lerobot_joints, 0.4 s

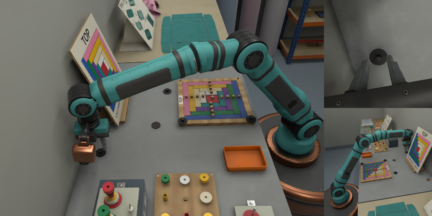R joints -19 34 65 0 81 -76, 936 299 34, 0 -1 -100, -100 -8 0, 35. Camera 638 907 767, 7 -74 -67, -100 -3 -6
{"j1.pos": -18.9, "j2.pos": 34.3, "j3.pos": 64.8, "j4.pos": -0.4, "j5.pos": 80.7, "j6.pos": -75.9, "grip.pos": 32}

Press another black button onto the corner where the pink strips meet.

{"j1.pos": -18.9, "j2.pos": 34.5, "j3.pos": 66.4, "j4.pos": -0.4, "j5.pos": 78.9, "j6.pos": -75.9, "grip.pos": 32}
